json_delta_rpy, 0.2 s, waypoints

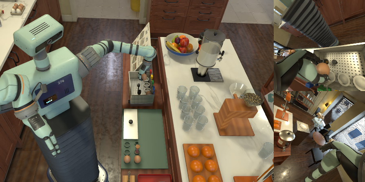R 430 -181 736, 0 0 -100, 100 0 0, 81, tips 13 -10 103, 18 89 104, 3 90 105. L 27 646 207, 0 30 -95, -15 94 30, 37, tips 13 -15 104, 18 -63 105, 3 -64 105. Base. Camera 880 -260 1420, -47 47 -74, 66 75 5

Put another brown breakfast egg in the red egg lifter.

{"right": {"position": {"x": 0.1, "y": 0.3, "z": 0.1}}, "left": {"position": {"x": -30.4, "y": 40.2, "z": -2.1}, "rotation": {"roll": 0.4, "pitch": 0.5, "yaw": 0.6}, "grip": 0.27, "thumb": {"thumb_x": 0.3, "thumb_y": -10.5, "thumb_z": -1.8}, "index": {"index_x": 0.2, "index_y": 7.2, "index_z": -1.5}, "middle": {"middle_x": 0.3, "middle_y": 4.4, "middle_z": -0.9}}, "base": {"forward": 0.1, "left": 0.0, "turn_left": 0.0}}
